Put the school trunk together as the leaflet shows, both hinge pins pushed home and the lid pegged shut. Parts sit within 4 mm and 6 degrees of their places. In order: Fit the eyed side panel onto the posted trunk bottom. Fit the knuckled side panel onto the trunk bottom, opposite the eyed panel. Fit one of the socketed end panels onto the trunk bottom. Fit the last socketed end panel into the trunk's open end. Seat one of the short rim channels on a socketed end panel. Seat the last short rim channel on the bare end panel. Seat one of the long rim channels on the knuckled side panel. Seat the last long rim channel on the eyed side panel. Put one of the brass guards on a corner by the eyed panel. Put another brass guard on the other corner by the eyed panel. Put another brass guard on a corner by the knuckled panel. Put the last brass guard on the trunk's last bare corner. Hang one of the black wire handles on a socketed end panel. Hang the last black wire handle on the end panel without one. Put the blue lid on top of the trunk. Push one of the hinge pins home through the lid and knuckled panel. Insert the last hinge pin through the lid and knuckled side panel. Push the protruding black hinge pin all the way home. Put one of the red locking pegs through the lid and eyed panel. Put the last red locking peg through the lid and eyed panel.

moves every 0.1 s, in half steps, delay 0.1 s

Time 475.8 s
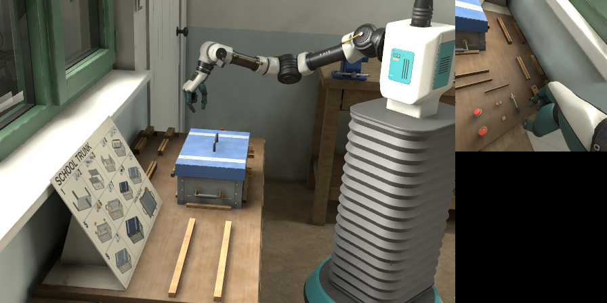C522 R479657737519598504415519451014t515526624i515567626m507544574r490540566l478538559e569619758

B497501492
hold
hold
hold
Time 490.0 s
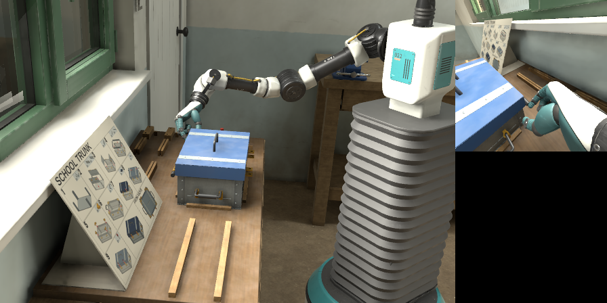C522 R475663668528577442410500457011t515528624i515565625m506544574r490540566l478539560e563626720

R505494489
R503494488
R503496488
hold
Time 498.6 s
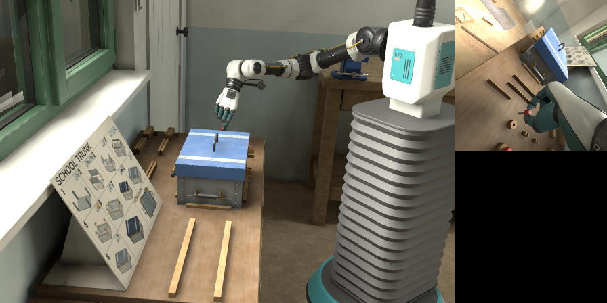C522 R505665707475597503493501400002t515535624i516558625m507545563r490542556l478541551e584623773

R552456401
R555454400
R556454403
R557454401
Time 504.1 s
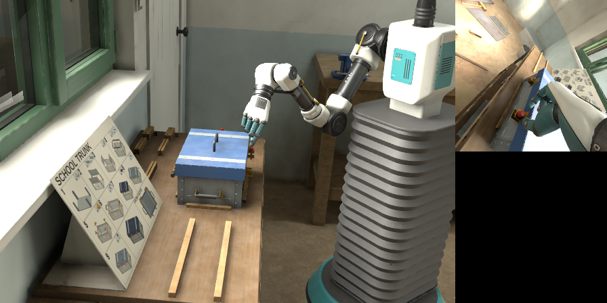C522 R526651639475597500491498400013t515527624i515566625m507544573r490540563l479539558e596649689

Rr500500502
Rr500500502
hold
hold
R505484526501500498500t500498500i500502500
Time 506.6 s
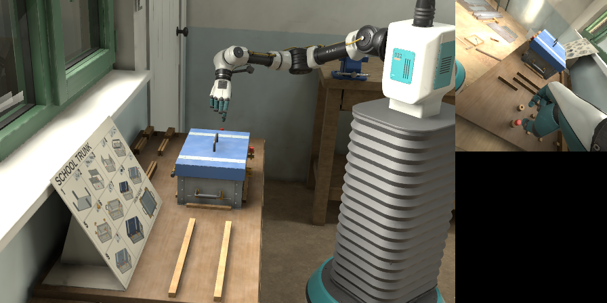C522 R502662727499600500493500400016t515525624i515568625m506544574r490540566l479539560e578615773

R501500510
R502496501500500500500
hold
hold
hold
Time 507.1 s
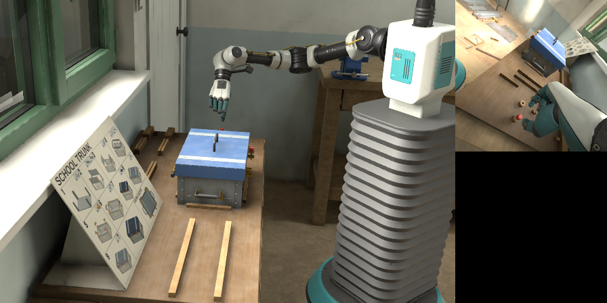C522 R502663729500600500492500400016t515525624i515568625m506544574r490540566l479539560e578614773

R500516500
R497536501
R497550501
R497546501
R501536498
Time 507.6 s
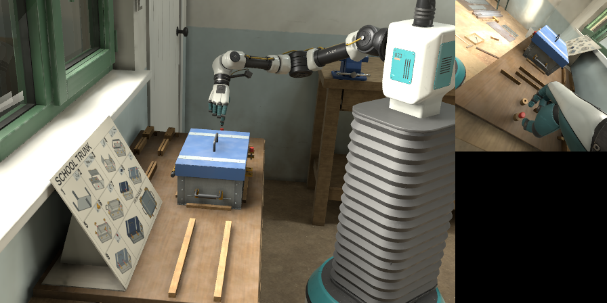C522 R501669729500600500492500400016t515525624i515568625m506544574r490540566l479539560e578619770

R503528499
hold
R503504499
hold
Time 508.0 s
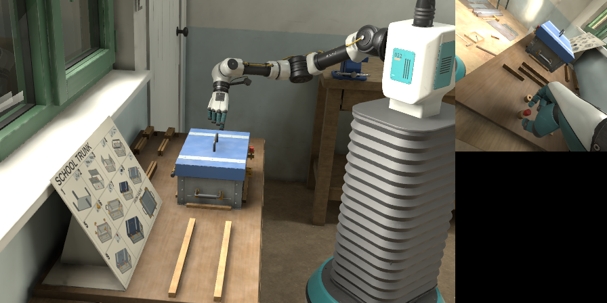C522 R501675729500600500492500400016t515525624i515568625m506544574r490540566l479539560e578622768

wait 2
Rt501505500i500495500
hold
Rt500505500i500495500
Rt500504500i500495500
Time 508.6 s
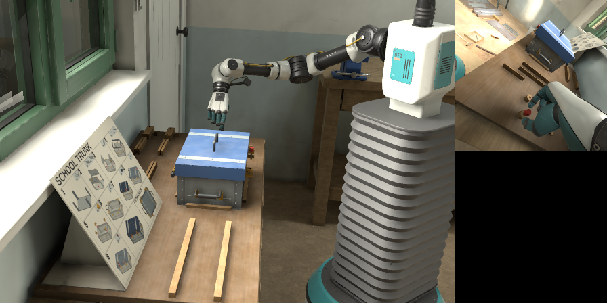C522 R501675729500600500492500400011t515529624i515564626m506544574r490540566l479539560e578622768

Rt500504500i500495500
Rt500504500i500495500
Rt500504500i501495500
Rt500502499i501497499
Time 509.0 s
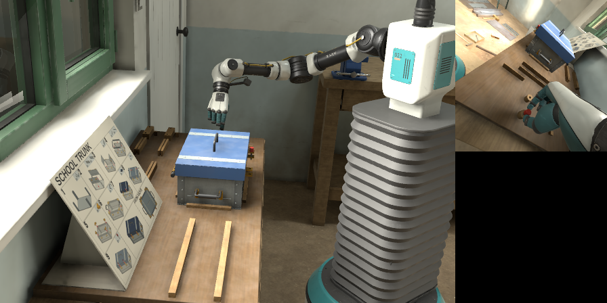C522 R501675729500600500492500400004t515533625i516559626m506544574r490540566l479539560e578622768

Rt500507498i501492497m500500498r500500499l500500499
Rt501513496i502487495m501500497r500500497l500500497
Rt502514495i502487495l501500497
Rt502515495i502487495m500500497r500500497
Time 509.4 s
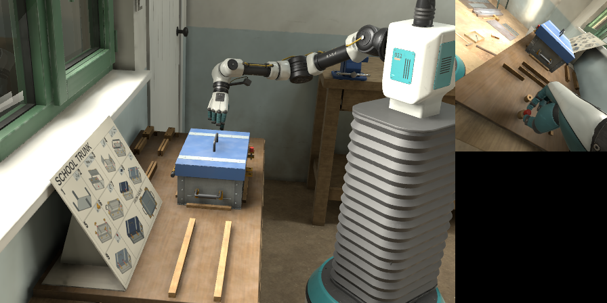C522 R501675729500600500492500400002t515533624i516557625m506544573r490540565l479539559e578622768

Rm500500497r500500497l501501498
Ri502486495m500500497l500500498
Rm500500497r500500497l500500498
R503494499m500500497r500500497l500500498
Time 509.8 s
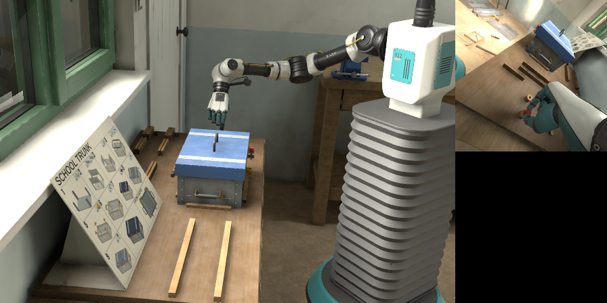C522 R501675729500600500492500400001t515534624i516557625m507544569r491540561l479540555e578622768

R503480499
R503466499m500500497r500501498l500501498
R503456495
R507456485
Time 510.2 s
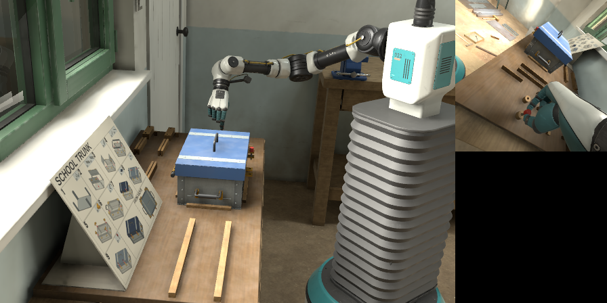C522 R500672729500600500492500400002t515534624i516557625m507544565r491541558l479540553e578621769

R510460461498500499500m500501498r499501498l500501499
R513464437498498496500
R516462413
R517452400498498496500
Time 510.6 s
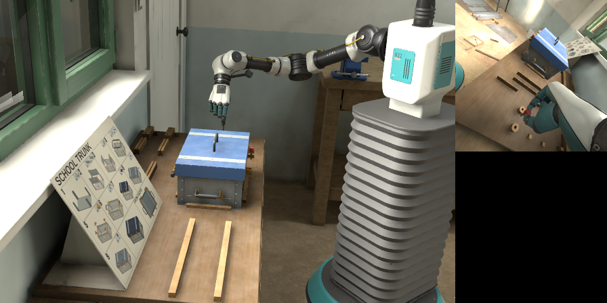C522 R502665721501600499493499400002t515534624i516557625m507545563r490542556l478541552e577620768

R523446392497498498500r500502499l500501499
R524446393495500497500
R526446394
R526446394496500500500
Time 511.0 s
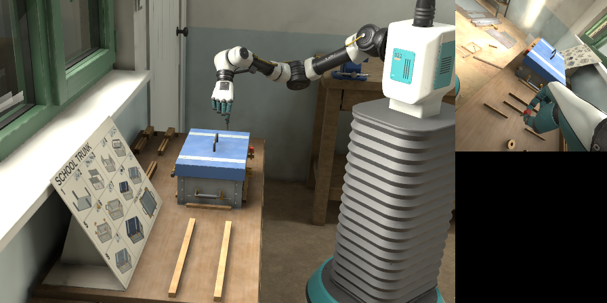C522 R506656701503600497493497400002t515534624i516557625m507545563r490543555l478542551e574626759

R526446394496500500500
R529448393494500499500
R529450393
R531452394496500500500
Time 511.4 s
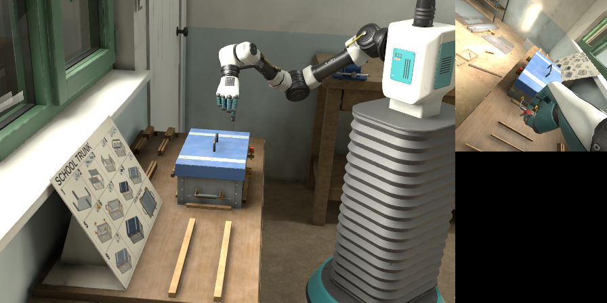C522 R511645678504600494493494400002t515534624i516557625m507545563r490543555l478542551e571634738

R531456390496502500500
R532462388496502500500
R533472386
R535482387497502501500
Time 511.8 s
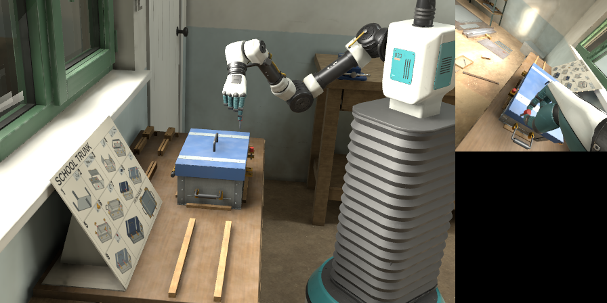C522 R516639659504600491492491401002t515534624i516557625m507545563r490543555l478542551e571637721

R536492386
R534500385500502500500
R531506385503500499500
R528514383507500500500
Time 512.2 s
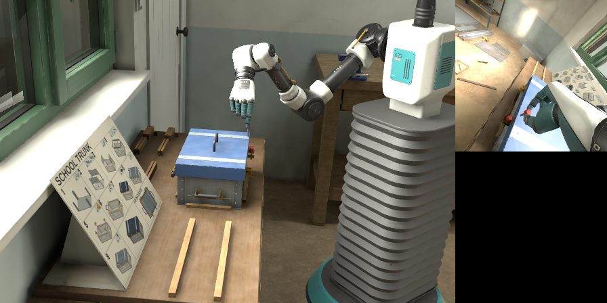C522 R522638637505599490491491401002t515534624i516557625m507545563r490543555l478542551e577638697

R520522385508500503500
R513528388508498505500
R503532401507498507500
R496528420507500507500
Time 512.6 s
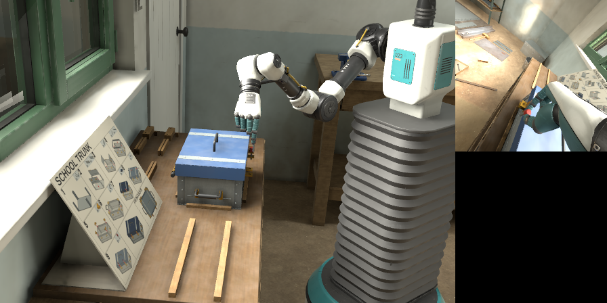C522 R525643616504600496492496400002t515534624i516557625m507545563r490543555l478542551e584632677

R490524440506502506500
R492516460504502505500
R495508478501500506500
R499502490
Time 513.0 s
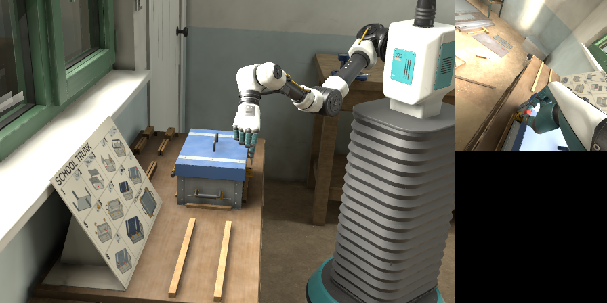C522 R523648605501600500492500400002t515534624i516557625m507545563r490543555l478542551e586625668

hold
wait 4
R502498501
Rt503514495i502487495
hold
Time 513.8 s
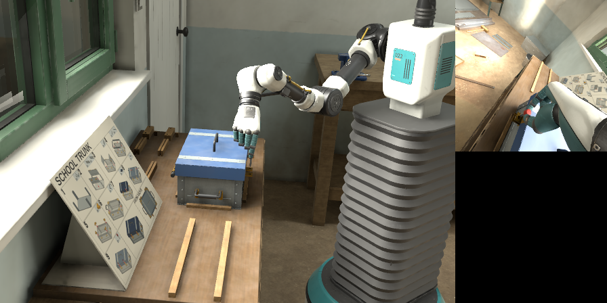C522 R523649604500600500492500400002t515534624i516557625m507545563r490543555l478542551e586625668

hold
hold
R502500501501500498500
R501504503499500497500
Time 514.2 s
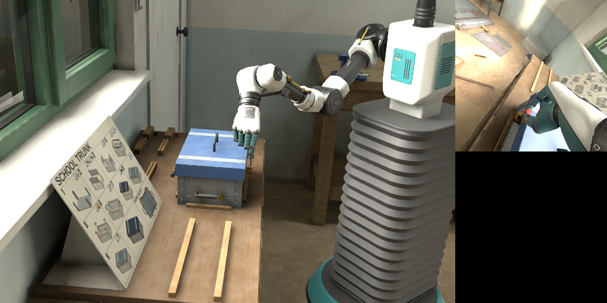C522 R523649604500600500492500400002t516535624i516558625m507545563r490543555l478542551e586625668

R498506503
R499506502
R502506501
R503508499
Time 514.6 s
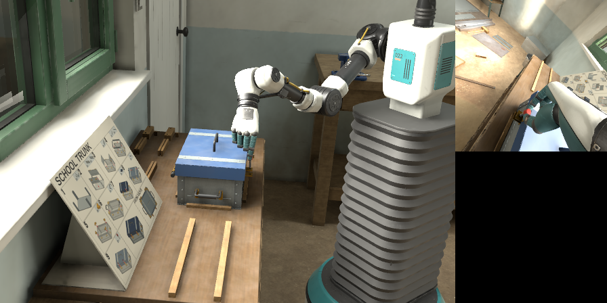C522 R522650605501600499492499400002t516535624i516558625m507545563r490543555l478542551e585625669

R503508499
R503508499
R504508500t501513496i503486495
R504510500
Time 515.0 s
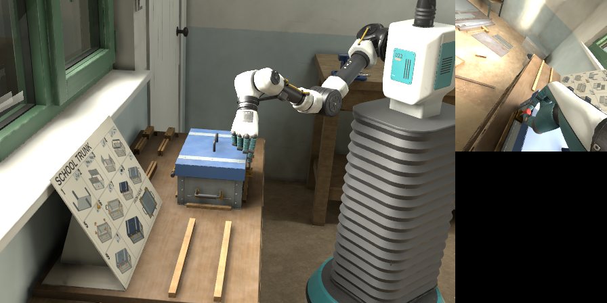C522 R522652605501600499492499400002t516535624i516558625m507545563r490543555l478542551e585626669

R503508499
R503508499
R502508501
R502508501
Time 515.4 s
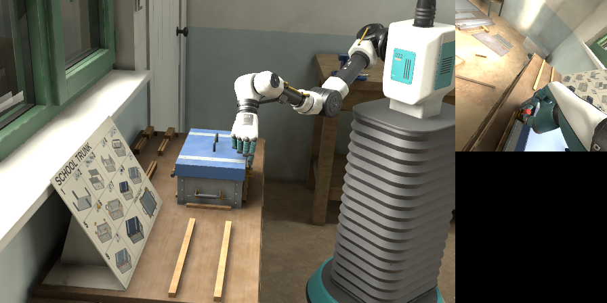C522 R522655605501600499492499400002t516534624i517558626m507545563r490543555l478542551e586626669

R503508499
R503508499
R504508500
R503506499
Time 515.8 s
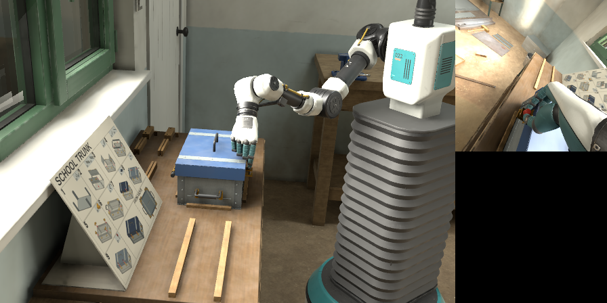C522 R522657605501600499492499400002t516534624i517558626m507545563r490543555l478542551e586627670

R503502499
hold
hold
hold
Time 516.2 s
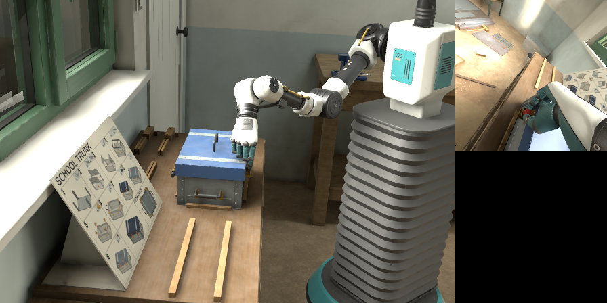C522 R522658605501600499492499400002t516534624i517557626m507545563r490543555l478542551e586628670

hold
Rt501507498i500493497
R502496501t500501500i500499500
R502494501t500498500i500502500
Rt500496500i500504500
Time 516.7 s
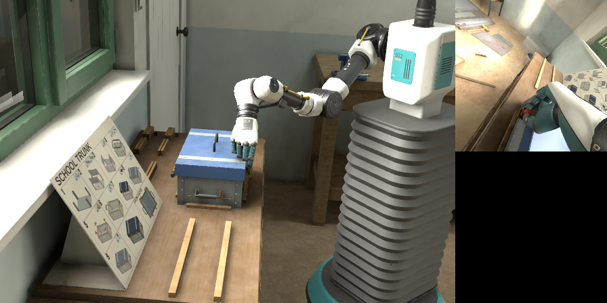C522 R522658605501600499492499400004t516534624i517559626m507545563r490543555l478542551e586628670

R503494499t500493500i500507500m500500502r500499502l500499501
R503490499i499507500m500499506r500496504l501497503
R504478500t499496500i498504500r500499505l501498506
R504466500t499499500m500500506r500499504l500499504
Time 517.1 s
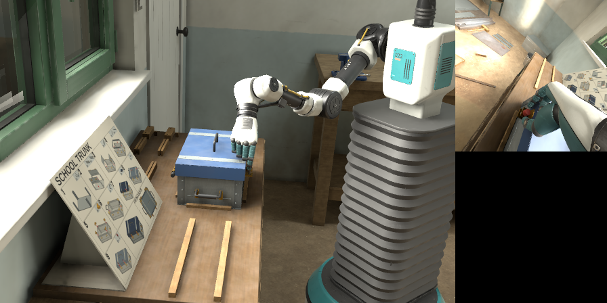C522 R522657605501600499492499400014t516527624i516566626m507544568r490540559l479540554e586627670

R503462499m500500502r500500506l500500502
R503466499t500501500m500500502l500500502
R503478499t500501500m500500502r500500504
Rr500500502
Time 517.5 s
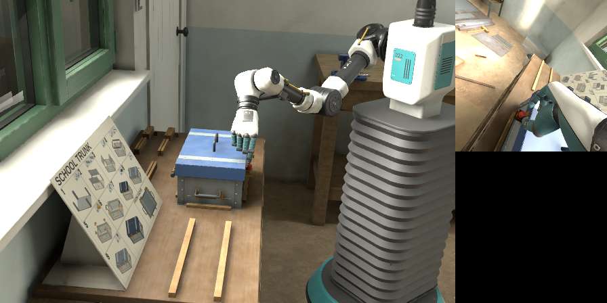C522 R522651605501600499492499400013t515527624i515566626m507544571r490540565l478540557e585626669

R503494499m499500502l500500502
Rm499500502
hold
Rl501499501
Rm500500501
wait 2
R522470499t500488500i500512500
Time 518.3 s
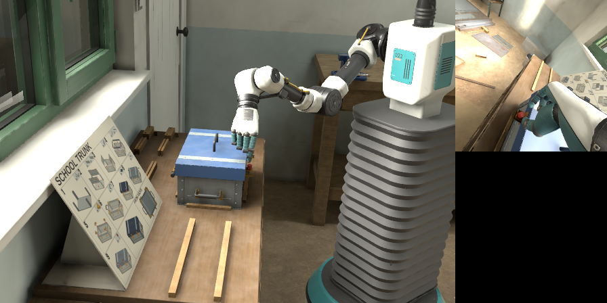C522 R522651605501600499492499400013t515527624i515566626m506544574r490540566l479539560e585625669

R542444498t500486500i500514500
R554424496
R555426494
R545438495
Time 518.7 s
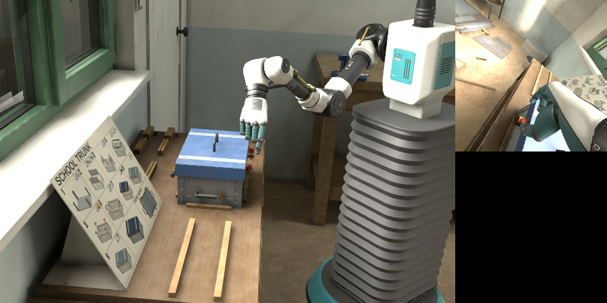C522 R530639604501600499492499400033t515514624i515580626m506544574r490540566l479539560e589626666

R535454496501500498500
R519474500
hold
hold
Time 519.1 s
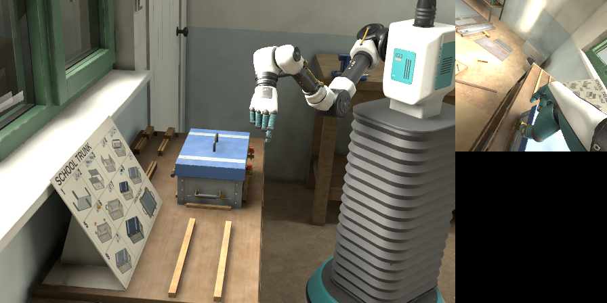C522 R535633604501600499492499400034t515513624i515580626m506544574r490540566l479539560e591625663

R503496499
hold
hold
hold
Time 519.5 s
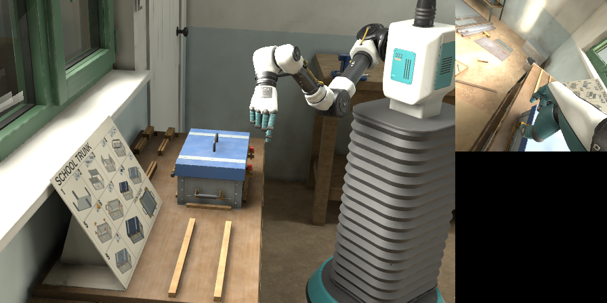C522 R534633604502600499492499400034t515513624i515580626m506544574r490540566l479539560e591625663

hold
hold
hold
hold
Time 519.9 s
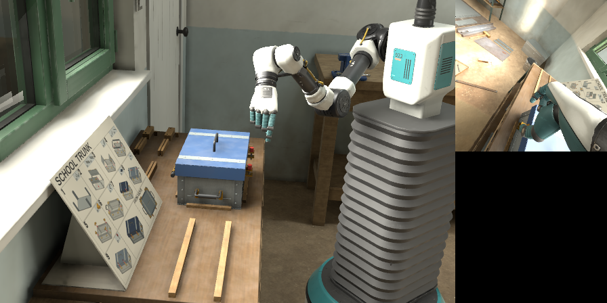C522 R535633604502600499492499400034t515513624i515580626m506544574r490540566l479539560e591625663

done
